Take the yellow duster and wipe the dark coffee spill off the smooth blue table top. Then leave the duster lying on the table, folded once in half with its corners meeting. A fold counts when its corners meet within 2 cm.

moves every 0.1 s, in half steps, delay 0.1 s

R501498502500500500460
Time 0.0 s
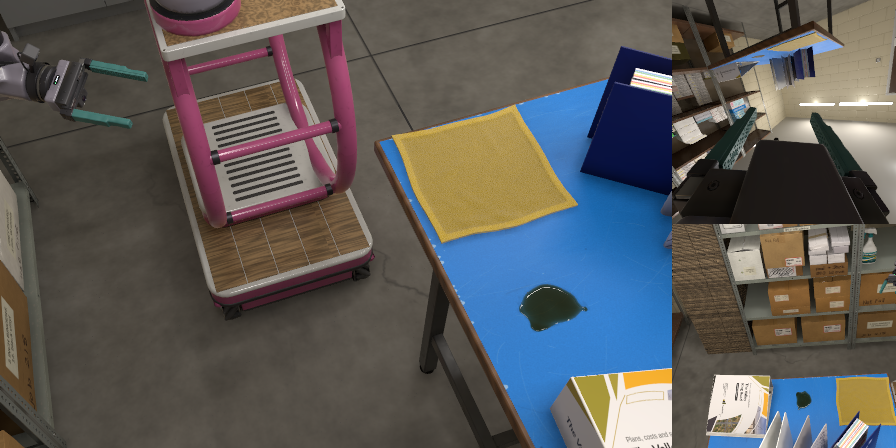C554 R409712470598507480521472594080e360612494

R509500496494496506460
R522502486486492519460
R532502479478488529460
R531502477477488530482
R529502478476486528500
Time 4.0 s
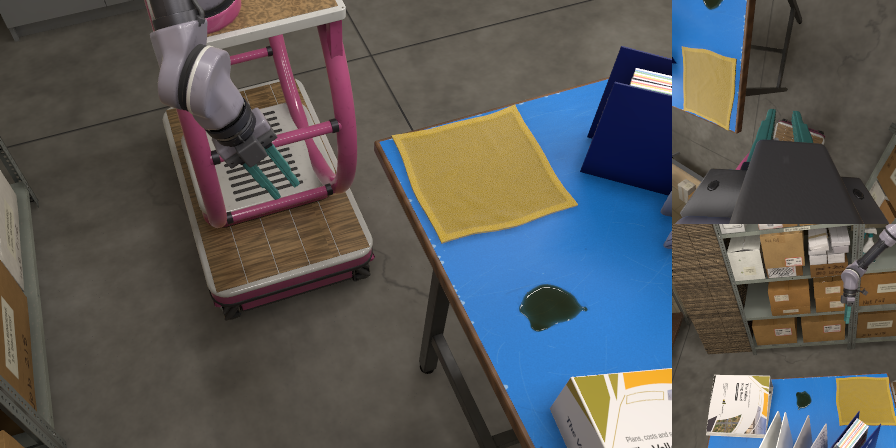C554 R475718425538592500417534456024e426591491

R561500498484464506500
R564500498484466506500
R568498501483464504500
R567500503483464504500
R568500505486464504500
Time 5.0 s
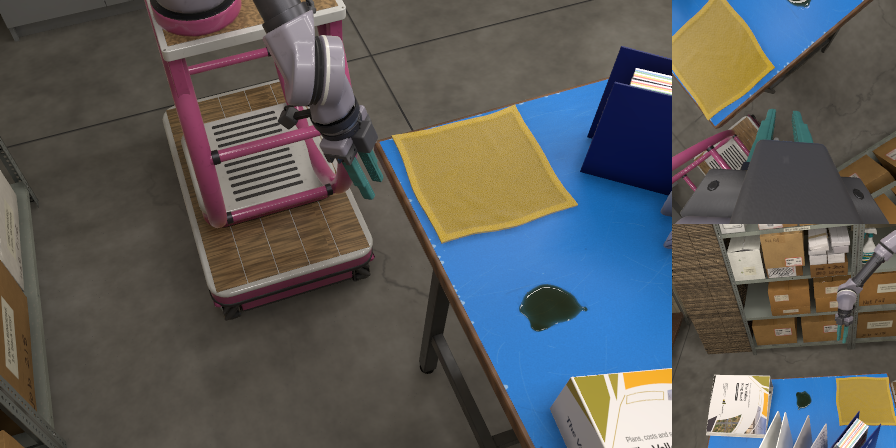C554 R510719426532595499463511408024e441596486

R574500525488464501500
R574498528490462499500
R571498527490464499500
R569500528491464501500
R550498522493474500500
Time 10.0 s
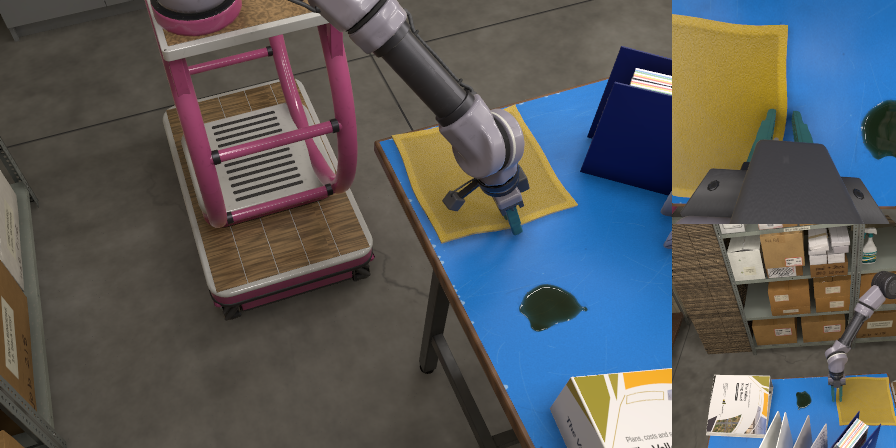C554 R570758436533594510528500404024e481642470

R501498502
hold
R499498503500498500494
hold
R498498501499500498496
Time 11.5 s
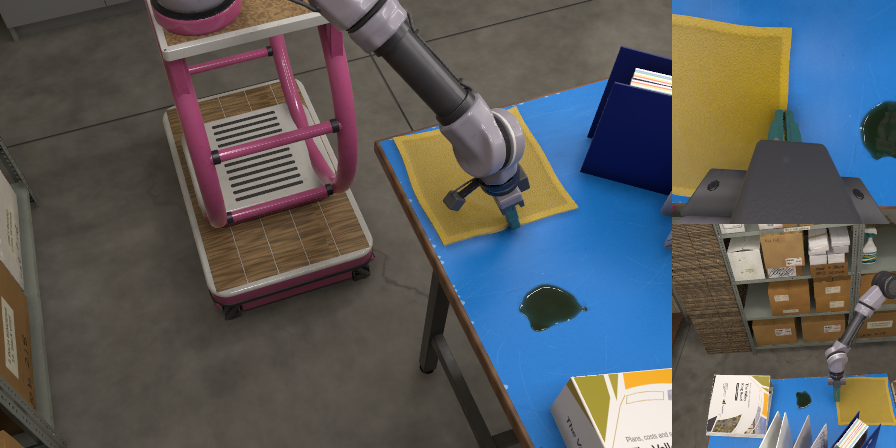C554 R570757436533594510529500404002e481642470

R507500478490500499500
R513500455481502501500
R522500435472502502500
R527498425468502502500
R527498422465500502500
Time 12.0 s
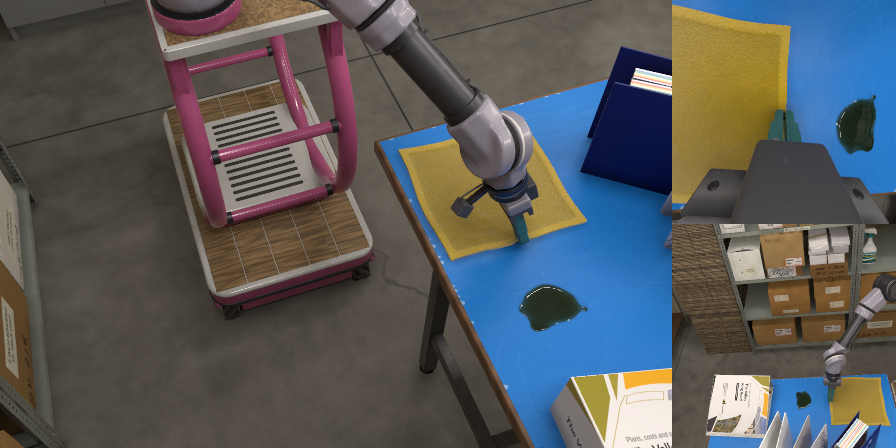C554 R574757426532595497529487405002e484643472

R525498426467500500500
R521498438471500500500
R517498446477502501500
R512498453481502501500
R508498458484502498500
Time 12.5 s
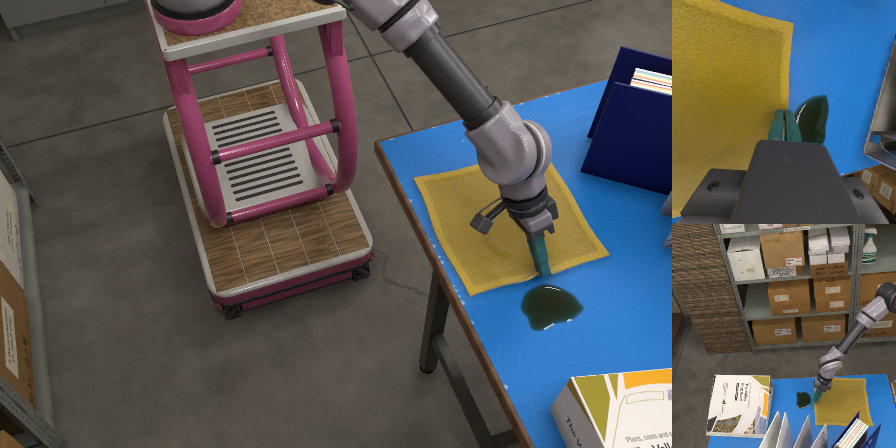C554 R579757409532591474528465411002e493648477

R508498461486502497500
R508498461487502499500
R505498461487502499500
R505498461487500499500
R508498461487500499500
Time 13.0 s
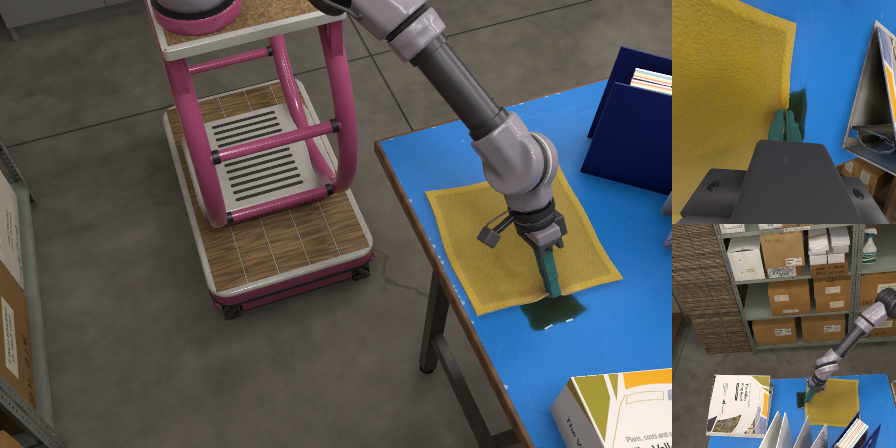C554 R581757399532588464527455415002e496654478

R511498462489500498500
R512498463489502498500
R511498462489500498500
R512498463491500497500
R512498463491500497500
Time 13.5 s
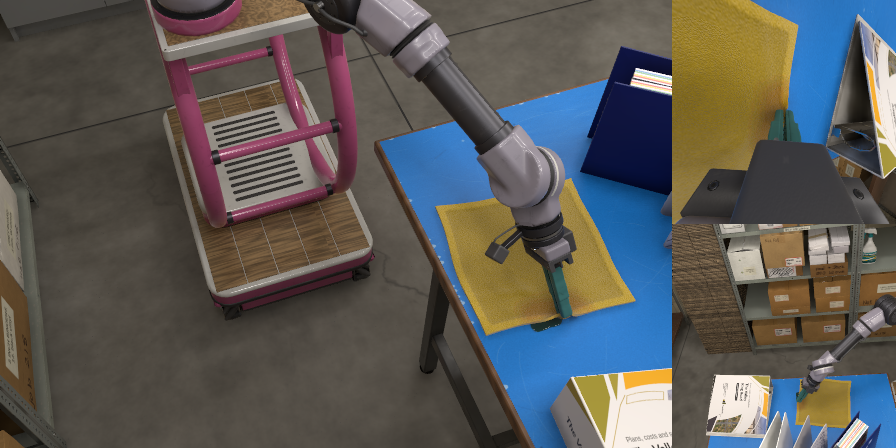C554 R584757389533584456526447419002e498662477

R514498464491500497500
R514498464491500497500
R513500462491500497500
R512498468493500497500
R508498480
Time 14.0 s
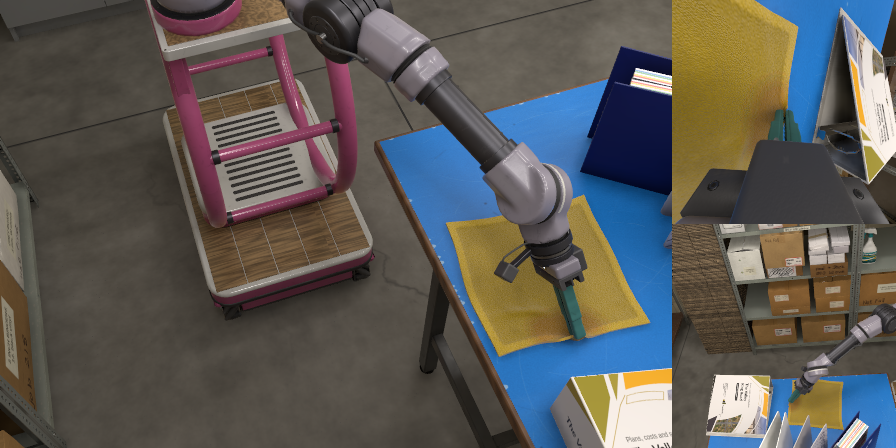C554 R588756380535579451525441423002e498675476

R503500493497500499500
R500498500497500499500
hold
hold
R498486516500510500500
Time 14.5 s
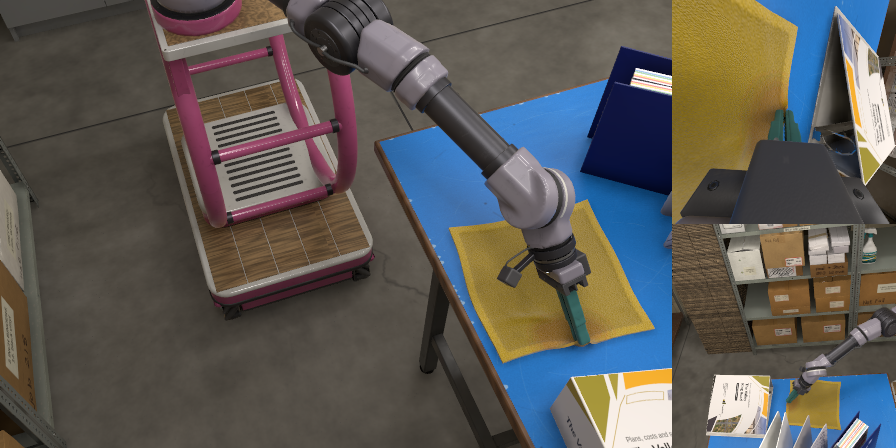C554 R589756378536579449524440424002e498681476

R497474531498518501500
R492462549494516502500
R487466559493508500500
R483470569494504499500
R483482576496502501500
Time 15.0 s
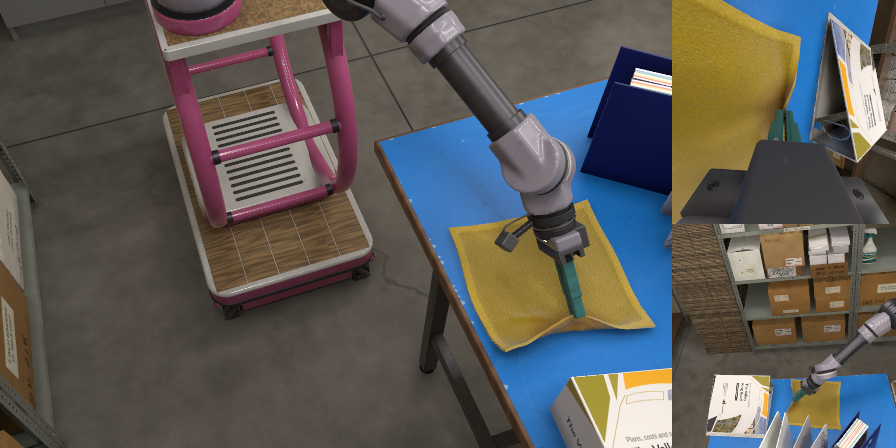C554 R587750388531577444517437424002e503662483

R483488579
R481492580
R480494578500500500500
R481494580
R483492579
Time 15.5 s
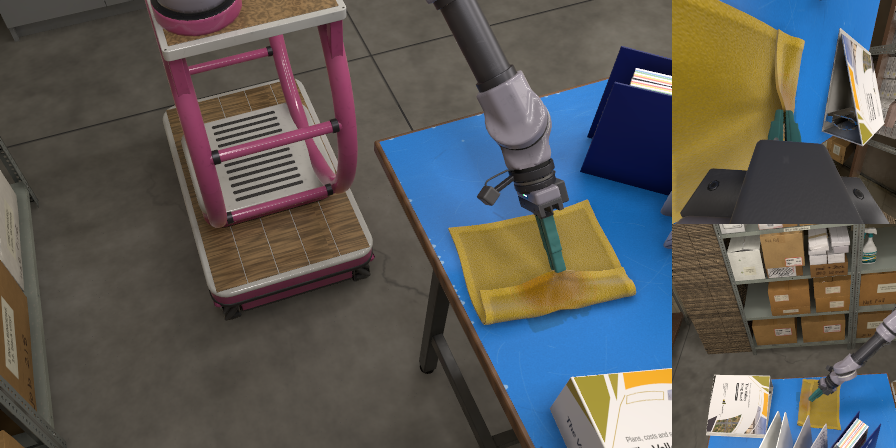C554 R582749408531576442517436425002e510643501

R483488579
R483482579
R483478576
R485480568
R486486555
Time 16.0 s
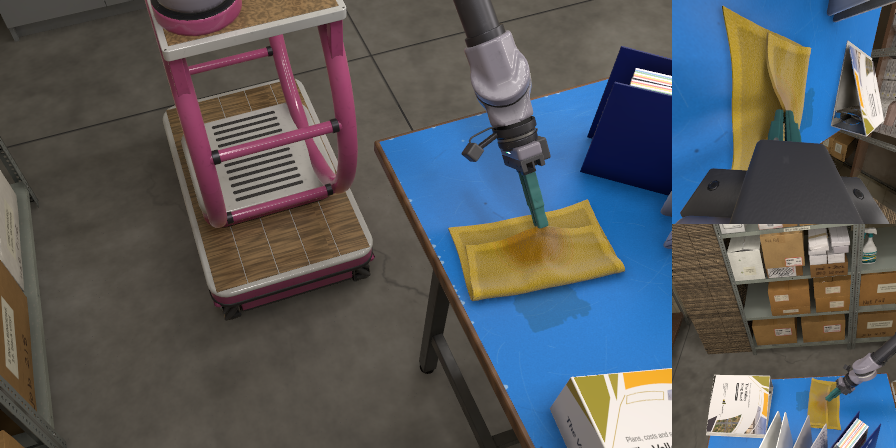C554 R578745428531576442517436425002e514633520

R493492533
R496494512
hold
hold
hold
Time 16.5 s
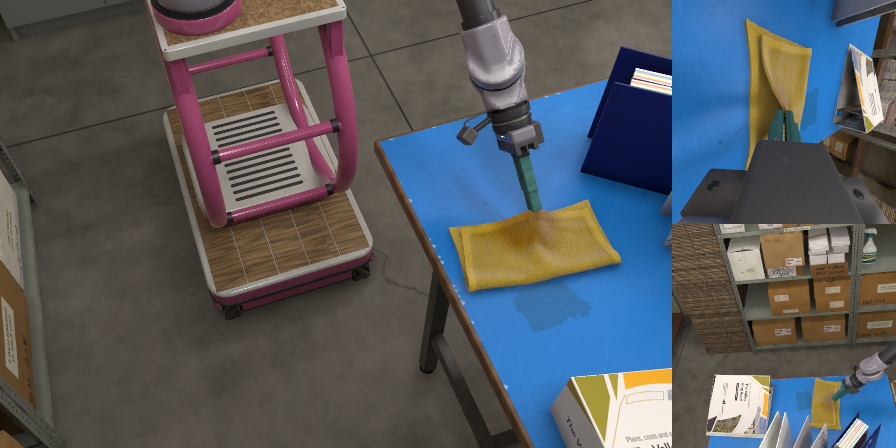C554 R577744433530576442517436425002e514630527

R494502523
R490508543499498498500
R489520545
R490534533
R492540524
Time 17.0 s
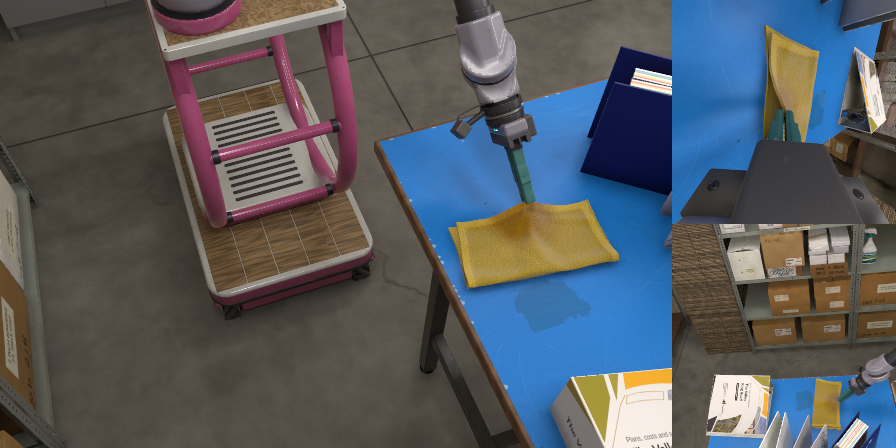C554 R575747440532575442517436425002e516630534

R494536521
R496520512
R498506504
hold
hold
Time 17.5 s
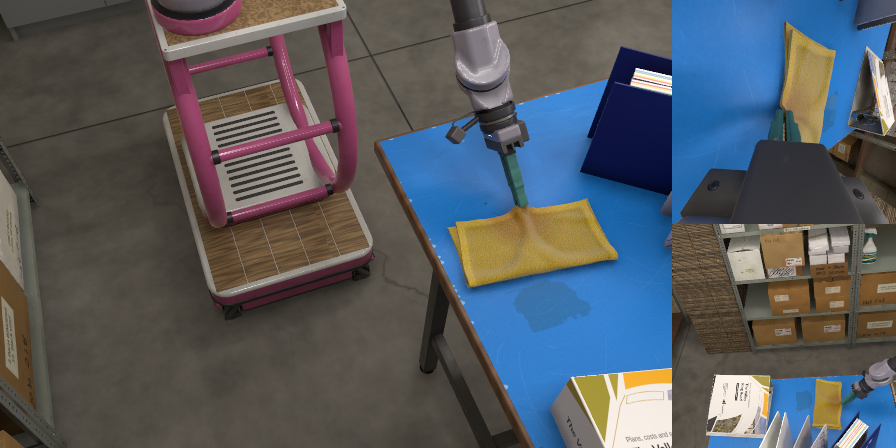C554 R574754443531575442517436425002e520636538

hold
R498498501500500500530
hold
hold
hold
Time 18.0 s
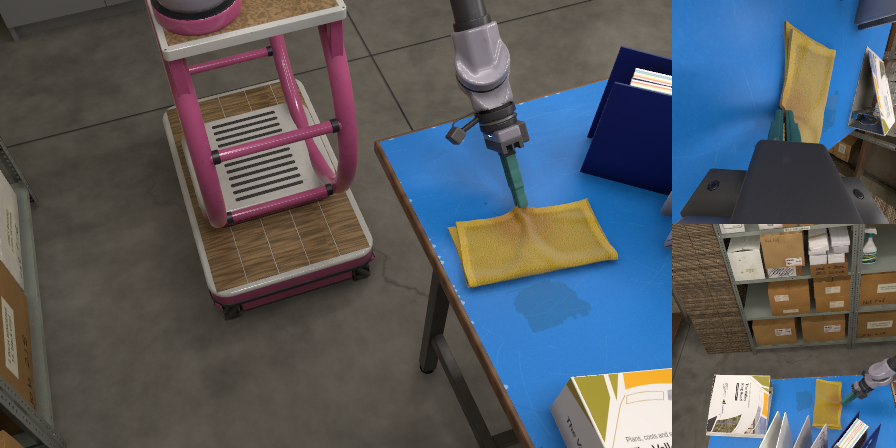C554 R574754443531576443517436425002e520636538

hold
hold
R497492502
R483470511
R471452517506500501500
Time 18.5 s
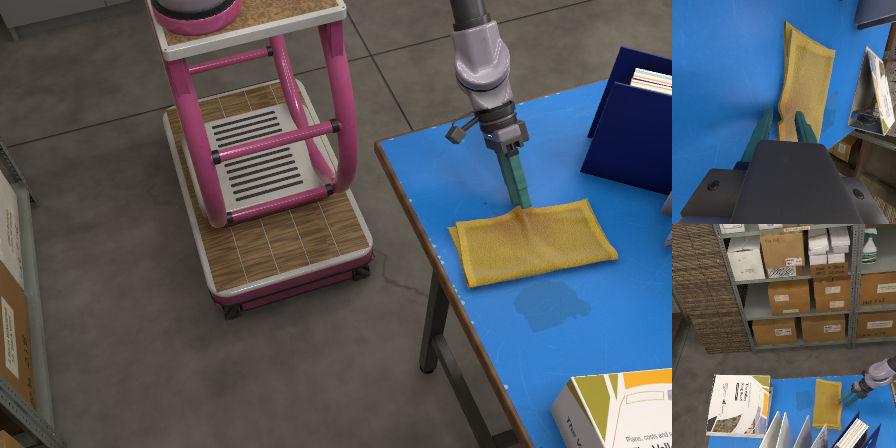C554 R574753443531576442517436425032e520635538

R466454506517500503500
R467466486528500506500
R466468474533498507500e392428337
R466462470535498506500e386446343
R462460468538498506500e386468357
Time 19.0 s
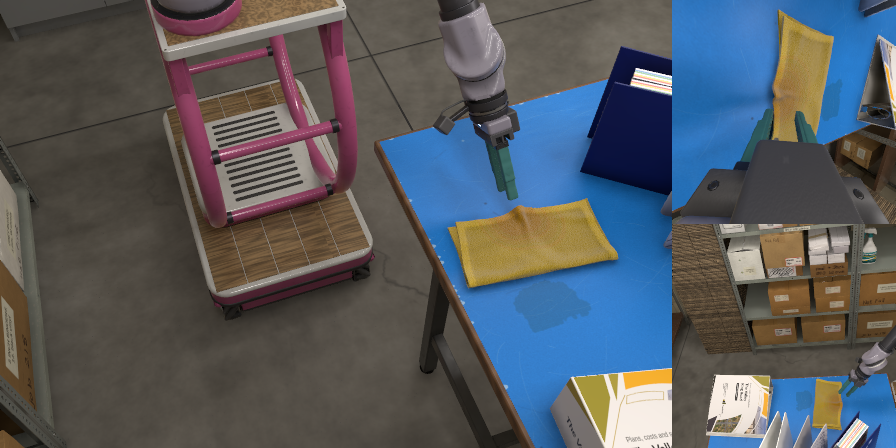C554 R566744442528586458520452415032e504618518

R461458466538498506500
R458458466540500507500
R459458467539500505500
R459458467539498505500
R460458469538498506500
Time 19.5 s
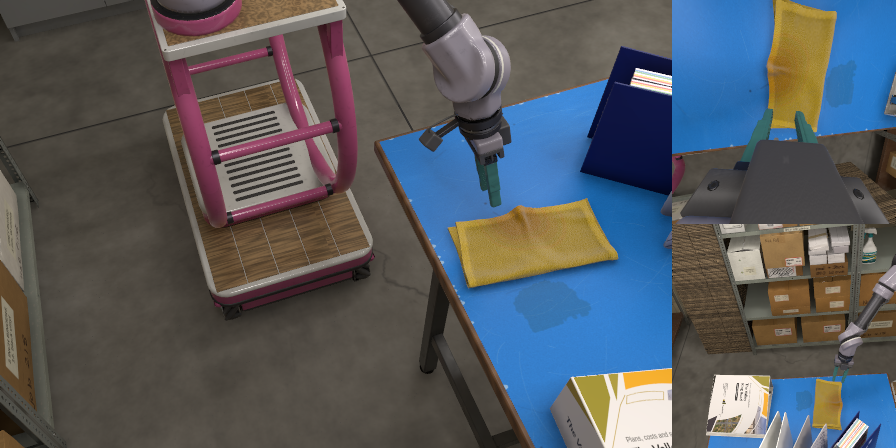C554 R556733433523597489522483404032e479614488

R468470478529500505500
hold
R498496501
hold
hold
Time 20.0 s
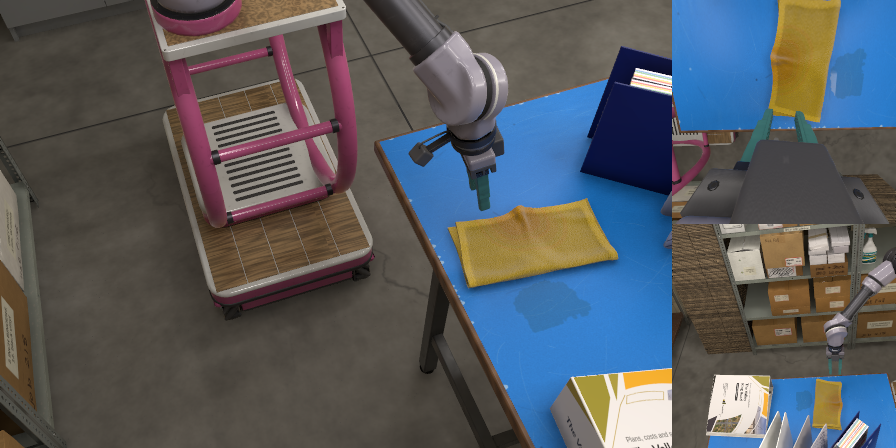C554 R551729429520598505523500403032e471619478

hold
R499498503
hold
hold
hold
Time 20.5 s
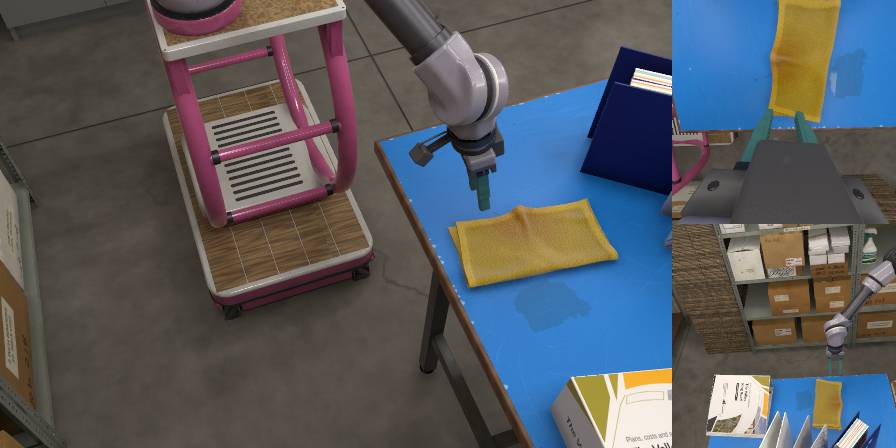C554 R551729429520598505523500403032e471619478

hold
hold
hold
hold
hold
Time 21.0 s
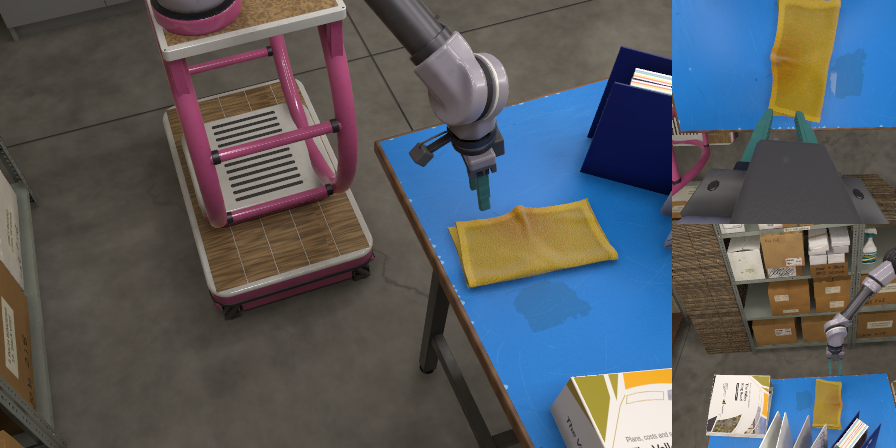C554 R551729429520598505523500403032e471619478

hold
hold
hold
hold
hold
